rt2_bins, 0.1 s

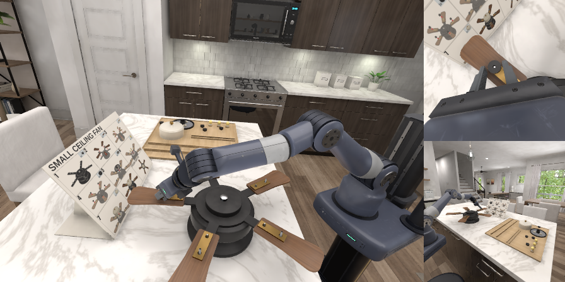R 774 -190 144, 30 -56 -77, -88 -48 1, 37. Base. Camera 871 326 614, -38 -79 -47, -91 40 7

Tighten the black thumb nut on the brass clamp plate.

0 127 127 128 128 127 160 170 128 128 128
